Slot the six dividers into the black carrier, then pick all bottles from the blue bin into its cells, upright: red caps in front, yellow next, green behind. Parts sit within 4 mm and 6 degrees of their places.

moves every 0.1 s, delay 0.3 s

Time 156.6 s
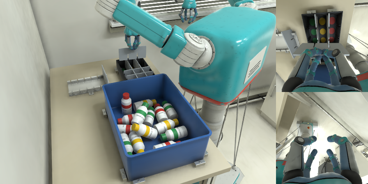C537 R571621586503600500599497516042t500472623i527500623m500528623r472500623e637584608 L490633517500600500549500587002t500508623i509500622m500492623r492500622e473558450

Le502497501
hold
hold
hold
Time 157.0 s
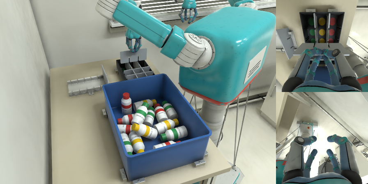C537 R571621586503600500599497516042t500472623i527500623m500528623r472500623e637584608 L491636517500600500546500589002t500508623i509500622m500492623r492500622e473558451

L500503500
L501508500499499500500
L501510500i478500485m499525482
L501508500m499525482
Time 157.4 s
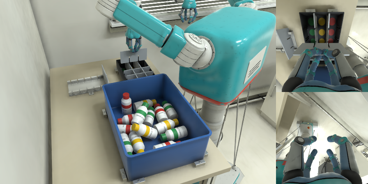C537 R571621586503600500599497516042t500472623i527500623m500528623r472500623e637584608 L491636517500600500546500589002t500508623i509500622m500492623r492500622e473558451

L501506500m499525482
L501504499m499525482
L500502499m499525482
Lm498525482
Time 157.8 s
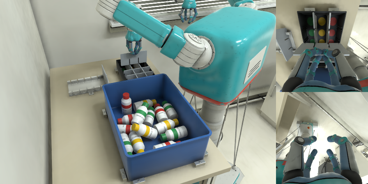C537 R571621586503600500599497516042t500472623i527500623m500528623r472500623e637584608 L491640518500600499545501589002t500508623i509500622m500492623r492500622e473560453

Lm498525482
Lm498525482
Lm498525482
L501499500m498525482
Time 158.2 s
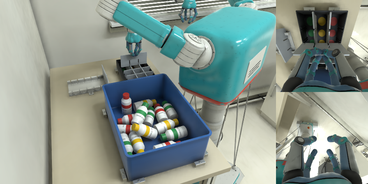C537 R571621586503600500599497516042t500472623i527500623m500528623r472500623e637584608 L491642518500600499545501589002t500508623i509500622m500492623r492500622e472561454

L501500500m498525482
L501506499m498525482
L501513499m498525482
L501517499m498525482
L500518499m498525482
L501518499m498525482
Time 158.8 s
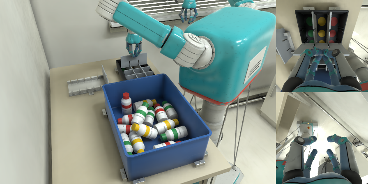C537 R571621586503600500599497516042t500472623i527500623m500528623r472500623e637584608 L491644518500600499545501589002t500508623i509500622m500492623r492500622e472561454

L501518500m498525482
L500516500m498525482
L500513499m498525482
L501507499m498525482
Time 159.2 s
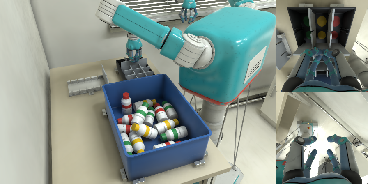C537 R571621586503600500599497516042t500472623i527500623m500528623r472500623e637584608 L491652518500600499545501589002t500508622i509500622m500492623r492500622e471566456

L501501499t499484490m498525482
Lt499484490m498525482
Lt499484490m498525482
Lt499487492i483500489m498520487r519500488
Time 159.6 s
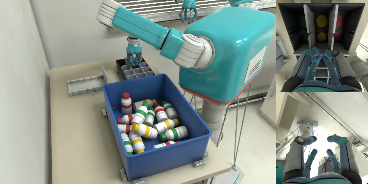C537 R571621586503600500599497516042t500472623i527500623m500528623r472500623e637584608 L491657518500600499545501589002t500508623i509500622m500492623r492500622e471569458

Lt500496498i494500497m499507497r507500497
Lt500501500i501500500m500499500r499500500
Lt500502500i502500500m500498500r498500500
Lt500503499i503500499m500497499r497500499
Lt500504499i504500499m500496499r496500499
Lt500513500i513500500m500486500r486500500
Lt500518500i519500500m500480499r482500500
Lt500513501i514500501m500485501r485500501
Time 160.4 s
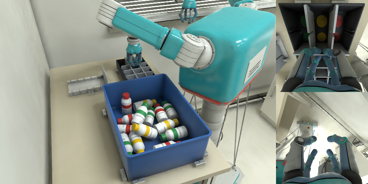C537 R571621586503600500599497516042t500472623i527500623m500528623r472500623e637584608 L491657518500600499545501589009t500512623i512500622m500489623r489500623e471569458

Lr487500501
Lt500507502i508500502m500493502r488500502
Lt500507502i508500503m500493502r488500503
Lt500508502i509500503m500492502r487500503
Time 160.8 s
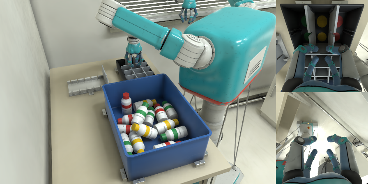C537 R571621586503600500599497516042t500472623i527500623m500528623r472500623e637584608 L491656518500600499545500589032t500523622i523500621m500477622r479500621e471569457

L501501500t500509502i510500503m500491502r486500504
L501499500t500509502i511500503m500491502r486500504
L502490499t500509502i512500503m500490502r485500504
L501479499t500510502i512500503m500490502r485500503e503487495
L497468497501494500500i512500502m500490502
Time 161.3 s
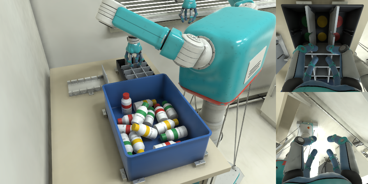C537 R571621586503600500599497516042t500472623i527500623m500528623r472500623e637584608 L491656518500600499545501589035t500525622i524500622m500476622r476500621e471568457

R502498499 L491465494500487500500t500504501i507500501m500496501r494500501
L484478489500477500500t500496500i497500499m500503500r506500499
L478491487500470500500t500494499i493500499m500505499r509500499
L476496485500467500500m500505499
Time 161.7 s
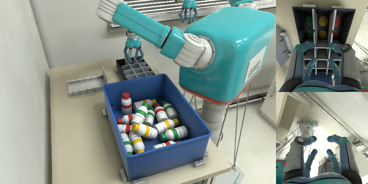C537 R571621586503600500599497516042t500472623i527500623m500528623r472500623e637584608 L490647517500600500540500592053t500534624i534500625m500467624r463500625e472564455

L476497484500467501500r505500499
L476497485500467501500e499494485
L475497485500467500500
L475497485500466500500
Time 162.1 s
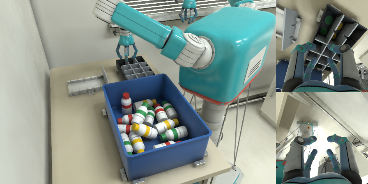C537 R571621586503600500599497516042t500472623i527500623m500528623r472500623e637584608 L480643511501600500497500600044t500528623i529500624m500471623r470500624e470560447

L476498484500467501500
L476497485500467501500
L477497486500468501500
L481497488500473500500
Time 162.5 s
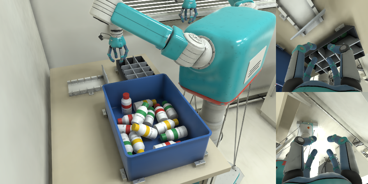C537 R571621586503600500599497516042t500472623i527500623m500528623r472500623e637584608 L469642505501600500449501586043t500528623i528500624m500472623r472500623e470559440

L485497490500478500500e501497494
L490498493500486500500
L495498496500492501500
L498499497
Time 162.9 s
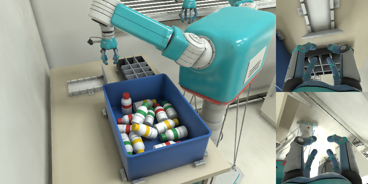C537 R571621586503600500599497516042t500472623i527500623m500528623r472500623e637584608 L460642500501600500417501556043t500528623i528500624m500472623r472500623e469559435

L500498499500499500500
hold
hold
hold
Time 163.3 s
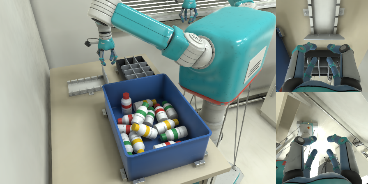C537 R571621586503600500599497516042t500472623i527500623m500528623r472500623e637584608 L457641498500600500411500546043t500528623i528500624m500472623r472500623e469558434

L497506499t500495500i494500500m500505500r505500500
L493513499
L491517499500499500500t500495500i494500500m500505500r505500500
L491517500t500495500i494500499m500505500r505500500
L493518499t500495500i494500499m500505500r505500500
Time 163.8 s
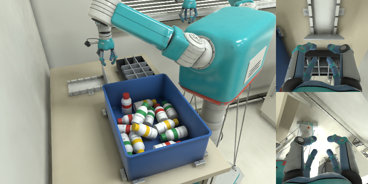C537 R571621586503600500599497516042t500472623i527500623m500528623r472500623e637584608 L457642498500600500411500546041t500527623i527500624m500473623r473500623e469558434

L494517499t500495500i494500500m500505500r505500500
L497516499t500495500i495500500m500505500r505500500
L500512500t500495500i495500500m500505500r505500500
L501506500t500495500i494500500m500505500r505500500
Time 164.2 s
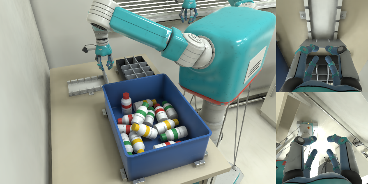C537 R571621586503600500599497516042t500472623i527500623m500528623r472500623e637584608 L453650498500600500411500546028t500521623i520500623m500479623r479500623e467563436

Lt500495500i495500500m500505500r506500500
Lt500495500i495500500m500505500r506500500
L500499499t500495500i494500500m500506500r506500500
Lt500495500i494500500m500506500r506500500
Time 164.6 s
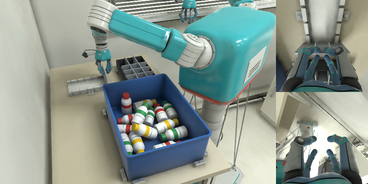C537 R571621586503600500599497516042t500472623i527500623m500528623r472500623e637584608 L452656499500600500411500546017t500515623i514500623m500484623r484500623e466566437

Lt500499500i498500500m500506500r501500500
Lt500494496i490500494m500510494r511500494
L501498500t500487492i481500487m500519487r520500487
L501490500t500482488i474500480m500525481r527500481
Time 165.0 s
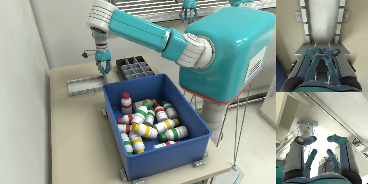C537 R571621586503600500599497516042t500472623i527500623m500528623r472500623e637584608 L452656498500600500411500546008t500510624i510500624m500489624r489500624e466566437

L501480500r525500482
L501474499i476500482m500523483r524500483
L501470499
L501461500e508482494
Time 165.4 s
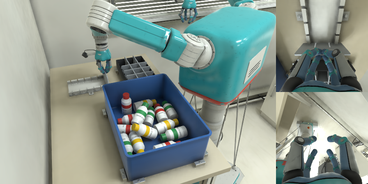C537 R571622586503600500599497516042t500472623i527500623m500528623r472500623e637584608 L452655498500600500411500546003t500508622i508500623m500491623r491500623e466566437

L503454502500502500500
L510460509500513500500
L518472516500524500500
L523486521499530500500
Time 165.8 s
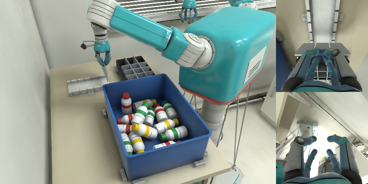C537 R571621586503600500599497516042t500472623i527500623m500528623r472500623e637584608 L452642498500600500411500546003t500508622i508500623m500491623r492500623e469560434

L526494523499532500500
L526498522500533500500
L526499522501533500500
L526499522500533499500e503502521
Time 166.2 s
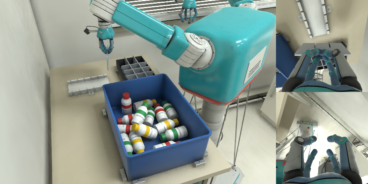C537 R571621586503600500599497516042t500472623i527500623m500528623r472500623e637584608 L459630504500600500429500570003t500508622i508500623m500491623r492500623e471555436

L526499522500532499500e504501522
L526499522500532500500
L526499522500533500500
L525498522500533500500
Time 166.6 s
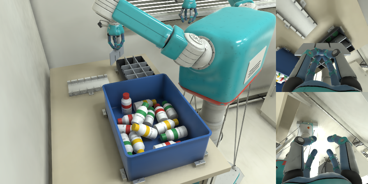C537 R571621586503600500599497516042t500472623i527500623m500528623r472500623e637584608 L470630514500600500471500596003t500508622i508500623m500491623r492500623e472556445

L524500521501531500500
L520506517501525500500
L515512511500518500500
L508512506500509500500
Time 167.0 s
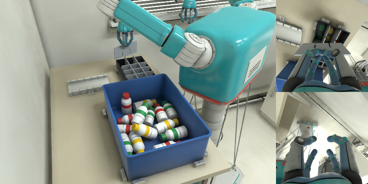C537 R571622586503600500599497516042t500472623i527500623m500528623r472500623e637584608 L481630524500600499519501598003t500508622i508500623m500491623r492500623e474558454

L503509502500503500500
L500504499
L500502499
hold
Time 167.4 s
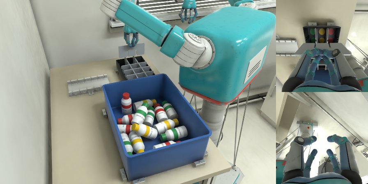C537 R571621586503600500599497516042t500472623i527500623m500528623r472500623e637584608 L487634530500600500546500589003t500508622i508500623m500491623r492500623e475562461

L501499499
L501498499
hold
L500499500
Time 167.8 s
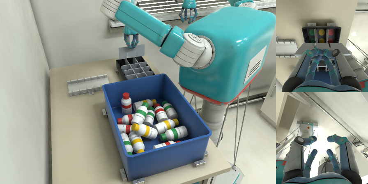C537 R571621586503600500599497516042t500472623i527500623m500528623r472500623e637584608 L487636530500600500546500589003t500508622i508500623m500491623r492500623e475562461

L499503500500500499500
L498507500
L498508500
L499507500499500500500i476501482r523501483
L500506500i476501482r523501483
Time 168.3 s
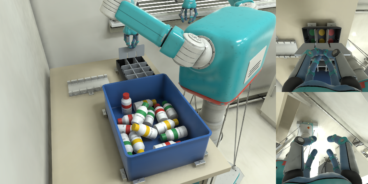C537 R571621586503600500599497516042t500472623i527500623m500528623r472500623e637584608 L487637530500600500546500589003t500508622i508500623m500491623r492500623e475563461

L501504499500500500500i476501482r523501483
L501502499t500485490i476501483m501523484r523501484
Li476501483m501523484r523501484
Li476501483m501523484r523501484
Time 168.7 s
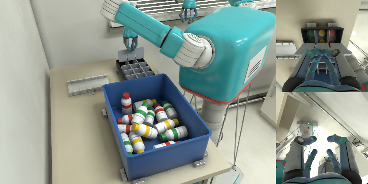C537 R571621586503600500599497516042t500472623i527500623m500528623r472500623e637584608 L486640530501600499546501589003t500508622i508500623m500491623r492500623e474565462

L500499499i476501483m501523484r523501484
Li476501483m501523484r523502484
Li476502482m501523484r523502484
L501499500i476502482m501523484r523502484
L501505500i476502482m501523484r523502484e501501502
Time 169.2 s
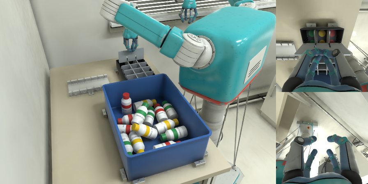C537 R571621586503600500599497516042t500472623i527500623m500528623r472500623e637584608 L486641530501600499546500589003t500508622i508500623m500491623r492500623e474566462

L501513499i476502482m501523484r523502484e501504505
L501517499i476502482m501523484r523502484
L501518499i476502482m501523484r523502484
L501519499i476502482m501523484r523502484
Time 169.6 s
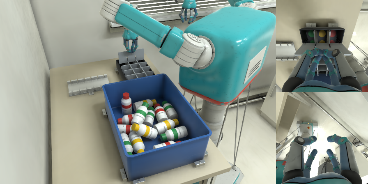C537 R571622586503600500599497516042t500472623i527500623m500528623r472500623e637584608 L486644530501600499546501589003t500508622i508500623m500491623r492500623e474566463

L500518499i476502482m501523484r523502484
L500516500i476502482m501523484r523502484
L501513499i476502482m501523484r523502484
L501507499i476502482m501523484r523502484
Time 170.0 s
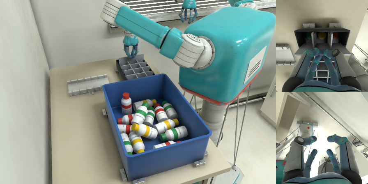C537 R571621586503600500599497516042t500472623i527500623m500528623r472500623e637584608 L486652530501600499546501589003t500508622i508500623m500491623r492500623e474570465

Li476502482m501523484r523502484
Li476502482m501523484r523502484
Li476502482m501523484r523502484
Lt500488492i481502487m501518488r518502488
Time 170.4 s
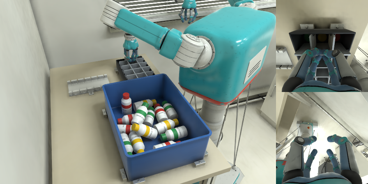C537 R571621586503600500599497516042t500472623i527500623m500528623r472500623e637584608 L486657530501600499546500589003t500508622i508500623m500491623r492500623e473573466

Lt500496498i493501497m500506497r506501497
Lt500501500i501500500m500499500r499500500
Lt500502500i502500500m500498500r498500500
Lt500503500i503500500m500497500r497500500
Lt500504500i504500500m500496500r496500500
Lt500513500i514500500m500487500r487500500
Lt500519500i521500499m500482500r482500500
Lt500514500i515500500m500486500r486500500
Lt500507500i512500500m500488500
Lt500505501i510500501m500489501r491500501
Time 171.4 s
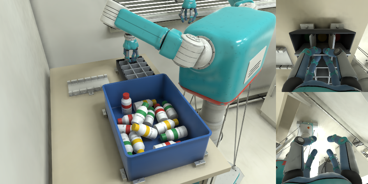C537 R571621586503600500599497516042t500472623i527500623m500528623r472500623e637584608 L486657530501600499546500589015t500514623i514500623m500486623r486500623e473573466

Lt500506502i511500502m500489502r491500502
Li511500503m500489503r490500502
L500501499t500507502i512500503m500488503r490500502
L500499499t500507502i512500503m500488503r489500502
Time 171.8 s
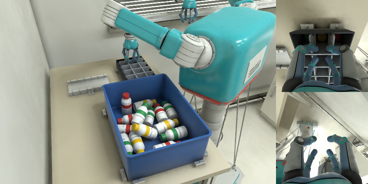C537 R571621586503600500599497516042t500472623i527500623m500528623r472500623e637584608 L486656530501600499546500589034t500524622i523500621m500477621r477500621e473573466

L500491499t500508503i513500504m500487504r489500503
L500481499i513500504r489500503
L501463500t500509503m500487504
L501449501t500509502i513500503m500490502r492500502
L501447499t500499499i497500499m500503499r503500499
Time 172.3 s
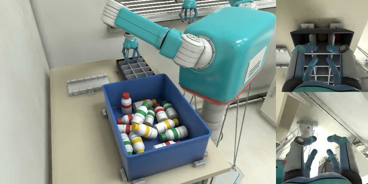C537 R571622586503600500599497516042t500472623i527500623m500528623r472500623e637584608 L486655530501600499546501589036t500525622i525500622m500475622r474500622e473572465

L500451499t500495498i492500498m500508498r506500499e507476492
L500461500r507500498
L501473500m500505499r504500499
L501487500
